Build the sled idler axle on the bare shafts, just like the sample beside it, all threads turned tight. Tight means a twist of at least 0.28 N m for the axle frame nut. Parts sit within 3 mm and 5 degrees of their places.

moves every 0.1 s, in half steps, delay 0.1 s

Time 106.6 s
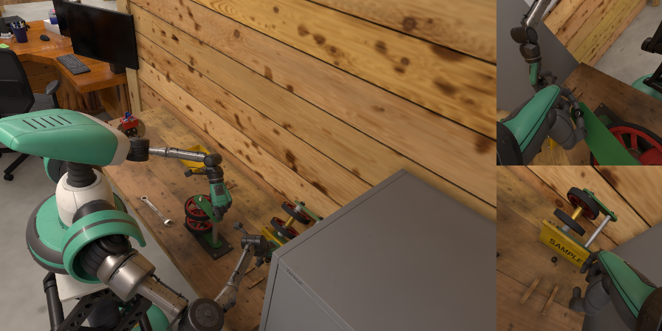C538 R538773460498600500577501564017t517525607i517569608m506544574r490540566l479539560e487714366 L488760501500600501492499600005t518468606i519439607m506455563r490457556l478459551e408720548

L499500502499614502500
L501500503499614502500
L501500503499612502500t500497499i500508497e581446439
L498500503499612502500i500507497e573426446
L500500504501612503500t500499500i500503499e563418442
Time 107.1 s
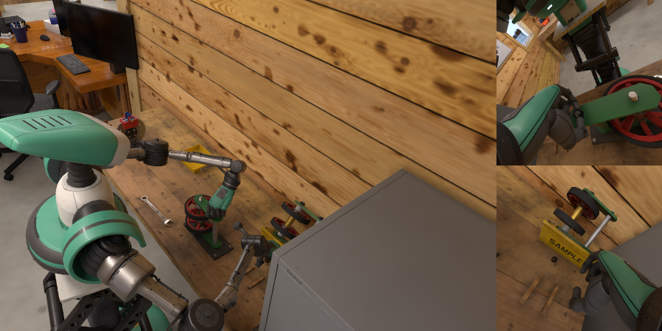C538 R538773460498600500577501564017t517525607i517569608m506544574r490540566l479539560e487714366 L487760500500600500575500566005t518468606i518439608m506455563r490457556l478459551e429709533

L499500506501610503500t500500499i501500500e552422445
L500500507501574503500t500501500i501499500
L500500507500532500500t500502500i501499500e513478487
L500500504500508500500t500503500i500499499
Lt500505500i500497499m500500501
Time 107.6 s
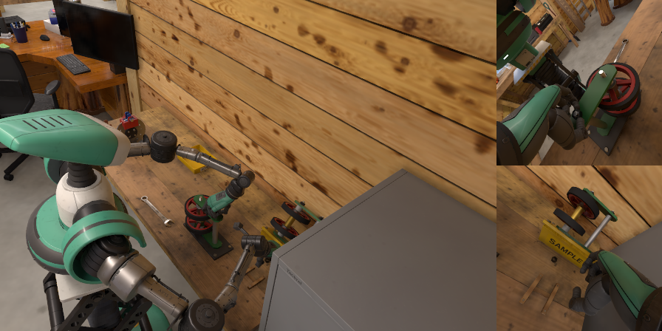C538 R538773461498600500577502564017t517525607i517569608m506544574r490540566l479539560e487714366 L487760501500600501598500517010t517470606i519435608m506455563r490457556l478459551e436698526

Li499496499m500501505r500501502l501502503
Lm500500506r500502506l500502505
L499498497500496500500m500500506r500502504l500501504
L499500497500462500500i499500500m500500506r500502506l500501505
L500502496501416498500m500501505r500501505
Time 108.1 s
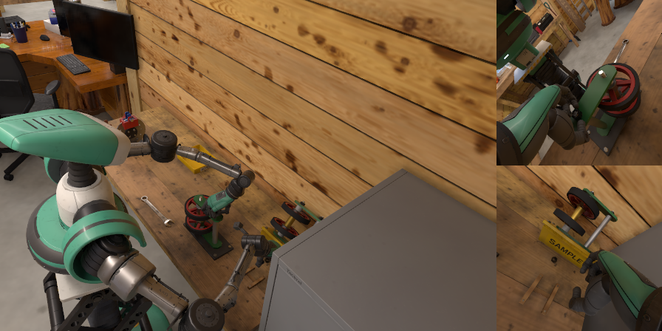C538 R538773460498600500577501564017t517525607i517569608m506544574r490540566l479539560e487714366 L487760500500600501596500528014t517474606i518432607m506456570r490459561l478461556e435698527

L501502498499390497500l501500504e457516567
L502500501499384497500m500500502
L501498503498384499500r500500501e428508585
L499500502498382499500
L498500503499382497500e408498580
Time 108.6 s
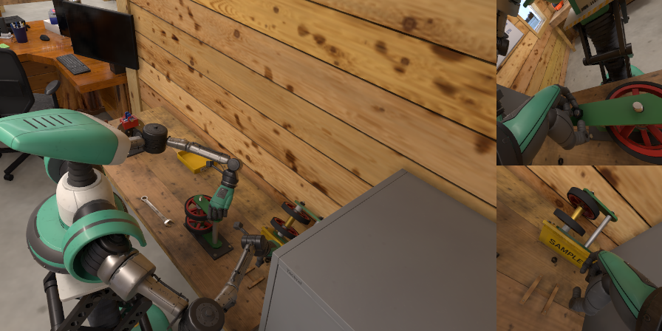C538 R538773460498600500577502564017t517525607i517569608m506544574r490540566l479539560e487714366 L488761501500600502513498599014t517474606i517432607m506456574r490460566l479461560e419701547

L498498503499384497500
L498498503498392499500i500500501
L497498501498402499500e437472539
L497500501499410497500
L497500501499416497500
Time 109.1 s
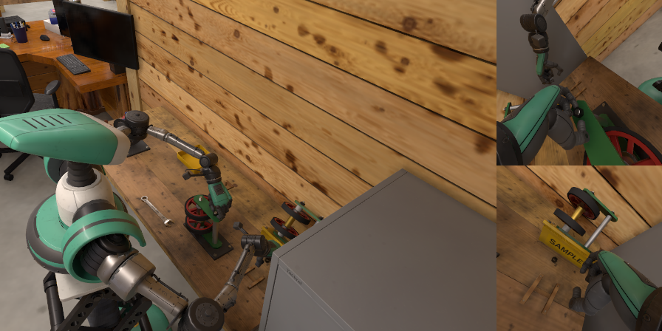C538 R538773460498600500577502564017t517525607i517569608m506544574r490540566l479539560e487714366 L488760502500600501429499570014t517474606i517432608m506456574r490460566l479461560e401696560

L497500501501420498500e480484509
L497502501500420500500
L499504502500418500500
L499502502501414498500
L499502502503406499500
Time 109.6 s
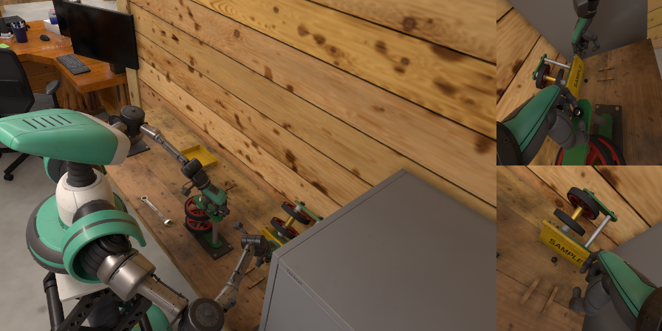C538 R538773460498600500577501564017t517525607i517569608m506544574r490540566l479539560e487713366 L487760502500600500401500511014t517474606i517433607m506456574r490460566l479461560e399695560

L499504502503394499500i500498500
L501504503503386499500i499498500e575522457
L499502502503382499500i499498501
L500502500504382500500t500495500i500504501
L497502498502382501500e582516426
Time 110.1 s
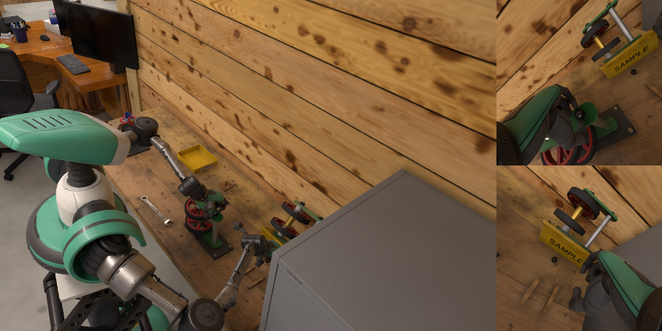C538 R538773460498600500577501564017t517525607i517569608m506544574r490540566l479539560e487714366 L487760502501600500448500414012t516473606i517434607m506456574r490460566l479461560e416703549

L497500498502408501500t501500501e563490442
L500500500503454502500t502501500i500499500
L502502504502512504500t502497499i501502499m500500499r500500499l500500499e502474504
L502502504500568504500t502492497i501506497m500500497r500500497l500500497
L500502504498604503500t502490497i501508497
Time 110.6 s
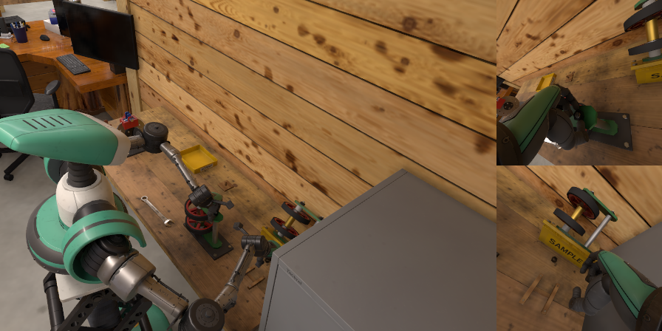C538 R538773460498600500577501564017t517525607i517569608m506544574r490540566l479539560e487714366 L487760502501600501455501411010t517472606i518438606m506456573r490460565l479461559e422698545

L500502504498616503500m500500497r500500497l501500497
L501500505498618503500t501491497i501506498m500500497r500500497l501499498
L502500504499618502500m500500497l501499498e422476549
L502500501497610501500t499492497i501507498m500500497r500500497l500500498
L502500501497596501500m500500497l500500498
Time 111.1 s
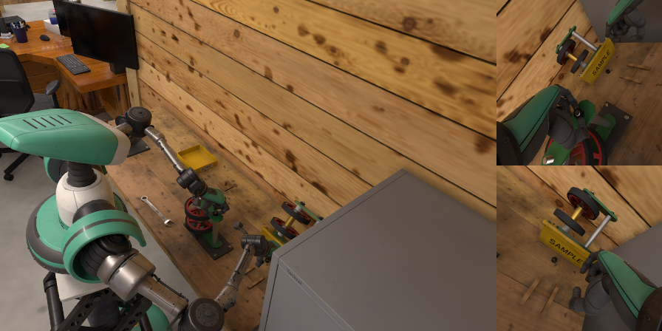C538 R538773460498600500577501564017t517525607i517569608m506544574r490540566l479539560e487713366 L488760502500600501400500494005t519468606i518439606m506456568r491460560l479460555e402692559

L500500500497588501500m500500497r500499497l500500498
L500500500497582501500e487480506
L500500500497578501500t499495497i501507497m500500497l500499498
L500500500498574499500t499495498m500499498r499499498
L500500500497576501500t499496498m500499498e516522493
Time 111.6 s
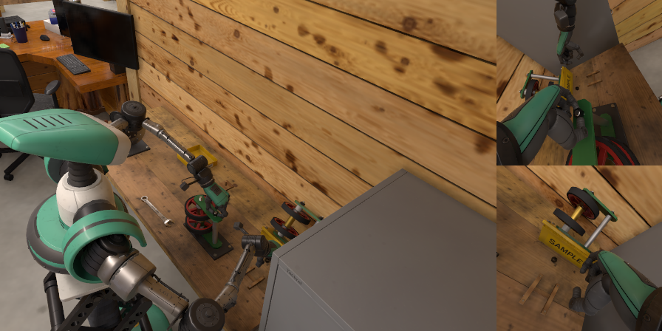C538 R538773460498600500577501564017t517525607i517569608m506544574r490540566l479539560e487713366 L488760502500600501422499563005t518467606i518438607m506456564r490459557l479459552e400690560

L500498500497580501500m500499499r499499499l500499499
L498500499497584501500i501507497r500498499
L498500499499596502500e556530466
L498500499499610502500
L498500499497616501500e586514435
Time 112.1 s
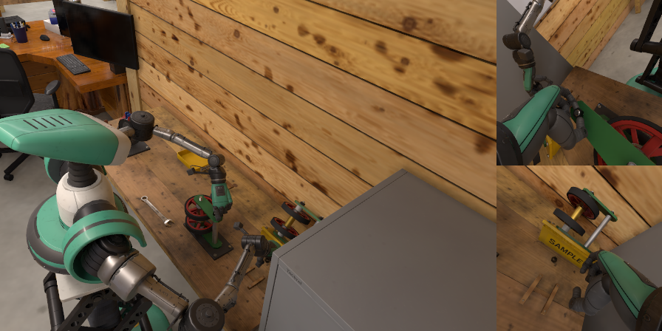C538 R538773460498600500577501564017t517525607i517569608m506544574r490540566l479539560e487713366 L488761501500600502494498600005t517467606i518438607m506455563r490457556l478458551e413698552

L498500499497618501500i502508497
L498500499499618502500t500495498
L496500500499618502500t500496498i501507497e576494413
L496500500499618502500t500498499i500503499
L497500501499616502500t501500500i499500500
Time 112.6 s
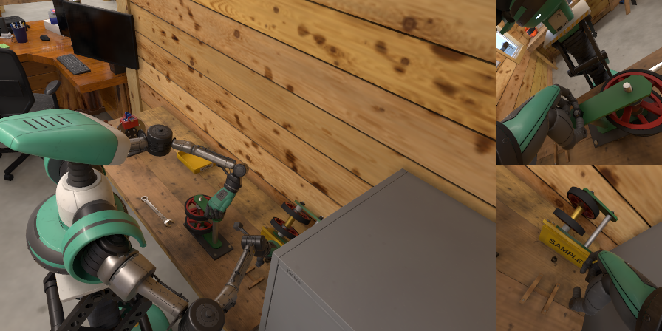C538 R538773460498600500577501564017t517525607i517569608m506544574r490540566l479539560e487714366 L487761500501600500590499543006t517468606i518438607m506455563r490457556l478458551e432698531

L497500501501582503500t501501500i500499500
L498500499501536503500t500502500i500498500
Lt500503500i500498500
L500500500t499504500i499496500
Lt499505501
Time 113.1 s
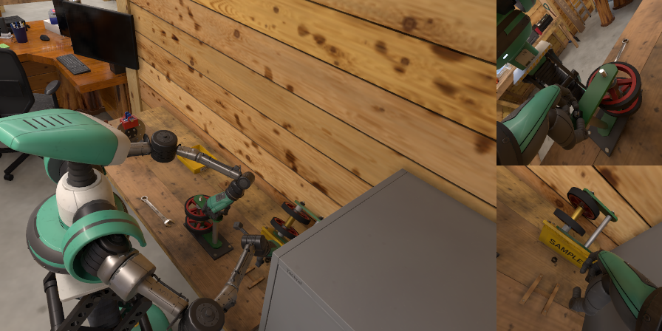C538 R538773461498600500577501564017t517525607i517569608m506544574r490540566l479539560e487713367 L487761500500600501598500518010t517471606i518435607m506455563r490457556l478458551e436697525

Lt499504500
Li500499500
L500500500500488500500e497494505
L500500500501448498500t500499500
L501498503501406498500i500501500
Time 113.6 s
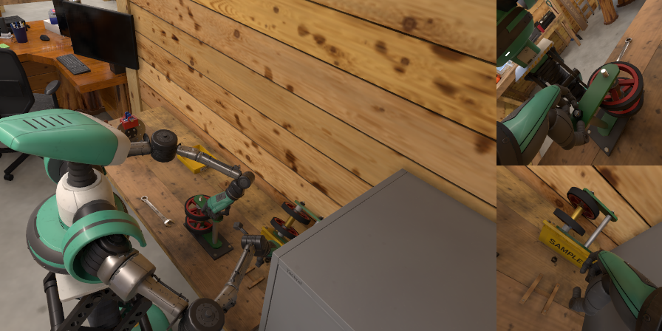C538 R538773460498600500577501564017t517525607i517569608m506544574r490540566l479539560e487714366 L487761500500600501594500533015t516474606i517433607m506455563r490457556l478458551e435697527

L501498505499386497500e448508578
L501498505499380497500
L500498504498380499500i500499500m500500502r500501501l500501501e420502590
L498500503498380499500
L499498502499380497500m500501503r500501502e407488577
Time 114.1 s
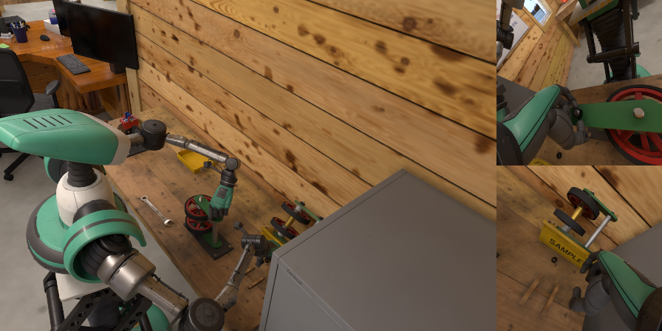C538 R538773460498600500577501564017t517525607i517569608m506544574r490540566l479539560e487714366 L488761501499600502505498600014t516473606i518433606m506455565r490458557l478459552e417698549

L499498502499384497500i500499501m500501503l500500501
L499498502499396497500t501501500m500501503r500501502l501501502e431468545
L499500502499408497500m500500503l501502502e449452530
L498500503499416497500m500500502r500500502l501501502
L498500503498424499500r500500502
